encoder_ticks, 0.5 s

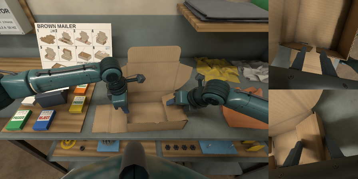R joints 47 57 -64 120 50 -63 62, 459 -182 62, 45 26 -85, 5 -96 -27, 56. L joints 74 28 -86 104 73 -79 -11, 437 34 78, 10 -17 -98, -99 -6 -9, 35. Torso joints 405. Base. Head 0 46. Camera 108 0 515, 70 0 -72, 0 -100 0
2582,2699,1321,3415,2616,1328,2756,56,2893,2363,1071,3229,2875,1149,1919,35,405,0,0,2048,2048,2569

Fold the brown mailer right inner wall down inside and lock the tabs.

2569,2657,1267,3422,2406,1234,2794,37,2879,2351,1079,3174,2936,1139,1874,20,405,0,0,2048,2049,2568
